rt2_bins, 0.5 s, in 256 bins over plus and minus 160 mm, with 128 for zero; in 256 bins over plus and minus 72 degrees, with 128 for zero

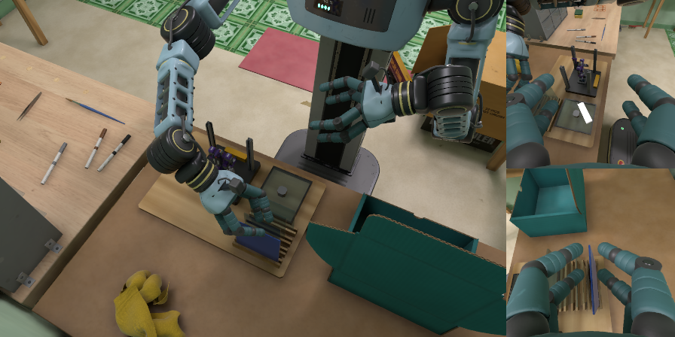R 603 25 173, 0 76 -65, 100 -6 -7, 16, tips 18 -16 131, 19 16 131, -19 16 131, -19 -16 131. L 378 59 285, 19 -86 -47, -98 -21 0, 83, tips 19 50 131, 19 -50 131, -19 -50 131, -19 50 131. Base. Camera 884 183 870, -47 -27 -84, -46 89 -3

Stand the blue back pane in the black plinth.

0 129 127 125 129 124 131 219 128 128 128 128 128 128 128 128 128 128 128 128 128 128 128 128 128 128 64 128 128 128 128 128 128 128 128 128 128 128 128 128 128 128
